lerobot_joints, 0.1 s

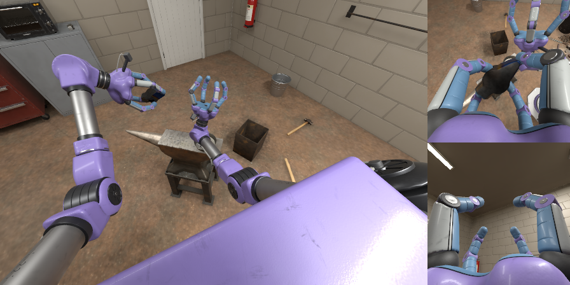R joints 28 -6 49 -16 109 46, 687 -295 425, 23 -39 89, -17 -92 -36, 93, tips 0 -57 179, 56 0 179, 0 56 179, -56 0 179. L joints 50 -10 69 81 -121 119, 746 -36 394, 16 -74 -66, -58 -61 54, 107, tips 0 63 178, 30 -1 176, 0 -64 178, -35 -1 177. Camera 89 -31 823, 56 -26 -79, -42 -91 0
{"right_j1.pos": 28.2, "right_j2.pos": -5.8, "right_j3.pos": 49.1, "right_j4.pos": -16.4, "right_j5.pos": 108.9, "right_j6.pos": 46.4, "right_grip.pos": 48, "right_thumb_x.pos": 0.0, "right_thumb_y.pos": -56.6, "right_thumb_z.pos": 178.7, "right_index_x.pos": 56.1, "right_index_y.pos": 0.0, "right_index_z.pos": 179.0, "right_middle_x.pos": 0.0, "right_middle_y.pos": 56.2, "right_middle_z.pos": 179.0, "right_ring_x.pos": -56.1, "right_ring_y.pos": 0.0, "right_ring_z.pos": 179.0, "left_j1.pos": 49.5, "left_j2.pos": -10.3, "left_j3.pos": 69.5, "left_j4.pos": 80.8, "left_j5.pos": -120.9, "left_j6.pos": 119.3, "left_grip.pos": 55, "left_thumb_x.pos": 0.0, "left_thumb_y.pos": 62.8, "left_thumb_z.pos": 178.2, "left_index_x.pos": 30.5, "left_index_y.pos": -1.3, "left_index_z.pos": 176.5, "left_middle_x.pos": -0.5, "left_middle_y.pos": -64.1, "left_middle_z.pos": 178.2, "left_ring_x.pos": -35.3, "left_ring_y.pos": -1.4, "left_ring_z.pos": 177.1}

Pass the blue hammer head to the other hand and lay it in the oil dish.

{"right_j1.pos": 26.5, "right_j2.pos": -3.4, "right_j3.pos": 49.3, "right_j4.pos": -28.0, "right_j5.pos": 106.9, "right_j6.pos": 48.3, "right_grip.pos": 48, "right_thumb_x.pos": 0.0, "right_thumb_y.pos": -56.9, "right_thumb_z.pos": 178.8, "right_index_x.pos": 56.5, "right_index_y.pos": 0.0, "right_index_z.pos": 179.0, "right_middle_x.pos": 0.0, "right_middle_y.pos": 56.5, "right_middle_z.pos": 179.0, "right_ring_x.pos": -56.5, "right_ring_y.pos": 0.0, "right_ring_z.pos": 179.0, "left_j1.pos": 52.1, "left_j2.pos": -10.2, "left_j3.pos": 65.5, "left_j4.pos": 88.2, "left_j5.pos": -123.8, "left_j6.pos": 119.2, "left_grip.pos": 47, "left_thumb_x.pos": 0.0, "left_thumb_y.pos": 39.7, "left_thumb_z.pos": 172.7, "left_index_x.pos": 20.5, "left_index_y.pos": 2.8, "left_index_z.pos": 172.5, "left_middle_x.pos": -6.3, "left_middle_y.pos": -24.1, "left_middle_z.pos": 164.4, "left_ring_x.pos": -7.3, "left_ring_y.pos": -6.5, "left_ring_z.pos": 163.1}
